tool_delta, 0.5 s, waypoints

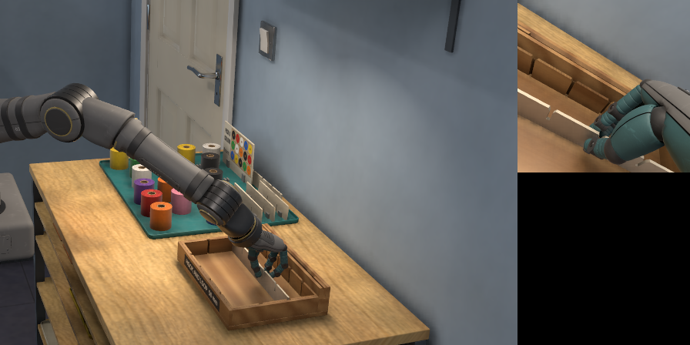R 64 759 1489, -3 97 26, 97 -4 26, 7, tips 12 27 105, 17 44 106, 3 48 105. Base. Camera 803, 2 35 94, 100 -7 0

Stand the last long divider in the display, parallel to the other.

R506501484500500500508t501499500i500509500m500504500 B500500500
